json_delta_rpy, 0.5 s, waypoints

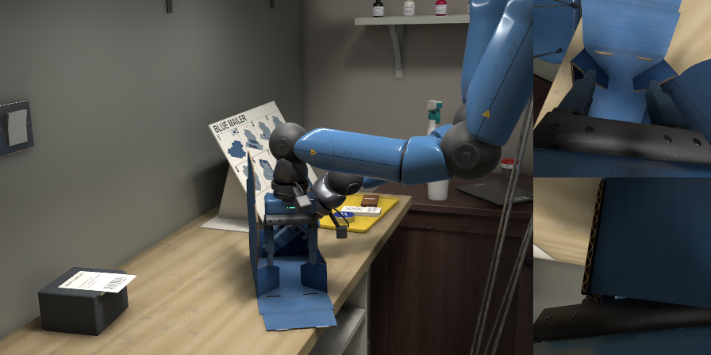R 551 -112 35, 73 -7 -68, -13 96 -24, 24. L 497 70 71, 1 0 -100, 99 12 1, 70. Base. Camera 425 1293 541, 9 -97 -25, -100 -8 -3

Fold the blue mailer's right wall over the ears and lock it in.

{"right": {"position": {"x": 3.9, "y": -6.7, "z": -23.1}, "rotation": {"roll": -1.0, "pitch": -0.4, "yaw": -1.0}, "grip": 0.26}, "left": {"position": {"x": -1.9, "y": 1.5, "z": -13.4}, "rotation": {"roll": 0.3, "pitch": 0.6, "yaw": -0.5}, "grip": 0.75}, "base": {"forward": -0.1, "left": 0.1, "turn_left": 0.0}}
